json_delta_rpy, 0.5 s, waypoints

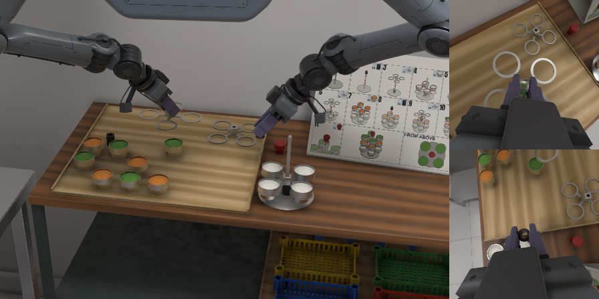R 247 -152 151, 7 60 -80, 99 -12 0, 22. L 356 85 142, 39 -45 -80, -76 -65 0, 19. Base. Camera -1400 -122 1057, 86 3 -51, 4 -100 2

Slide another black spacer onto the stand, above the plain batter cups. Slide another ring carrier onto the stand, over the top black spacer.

{"right": {"position": {"x": -59.0, "y": -58.8, "z": 60.2}, "rotation": {"roll": 0.1, "pitch": 0.1, "yaw": 0.0}, "grip": 0.17}, "left": {"position": {"x": -121.5, "y": -121.7, "z": 55.0}, "rotation": {"roll": -0.1, "pitch": 0.0, "yaw": -32.8}, "grip": 0.14}, "base": {"forward": 0.0, "left": 0.2, "turn_left": 0.0}}
